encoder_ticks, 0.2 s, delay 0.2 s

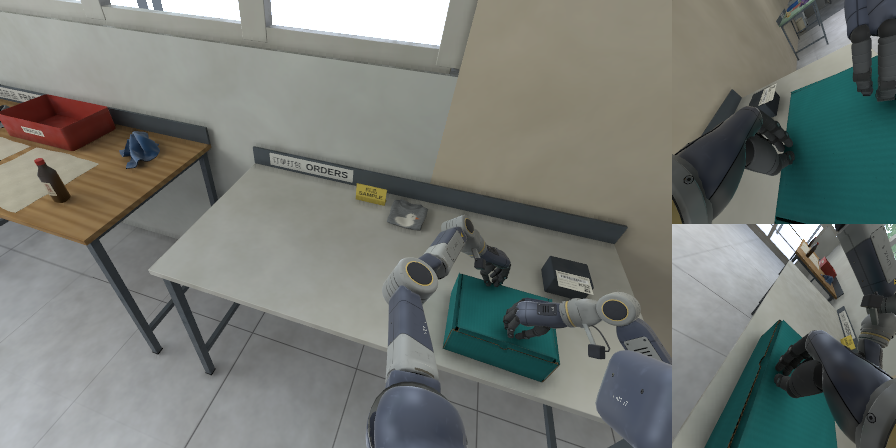R joints 31 60 -61 84 83 -79 -46, 509 -40 135, 8 10 -99, 8 99 11, 3, tips 15 38 124, 21 56 126, 4 56 126, -12 57 122, -28 58 109. L joints 5 88 -107 21 -29 62 112, 682 13 124, -3 -19 -98, -35 92 -17, 5, tips 15 -36 124, 21 -56 126, 4 -56 125, -13 -56 122, -27 -59 109. Torso joints 545. Base. Camera -106 276 923, 72 22 -66, 32 -95 4
2399,2735,1358,3004,2992,1154,1526,3,15,38,124,21,56,126,4,56,126,-12,57,122,-28,58,109,2110,3044,826,2287,1722,2758,3319,5,15,-36,124,21,-56,126,4,-56,125,-13,-56,122,-27,-59,109,545,0,0,2048

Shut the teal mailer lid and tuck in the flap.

2402,2719,1351,3003,2983,1162,1516,4,15,38,124,21,56,126,4,56,126,-12,57,122,-28,58,109,2108,3041,826,2284,1721,2758,3317,7,14,-35,125,21,-55,126,4,-56,124,-13,-57,122,-27,-59,109,545,0,0,2048
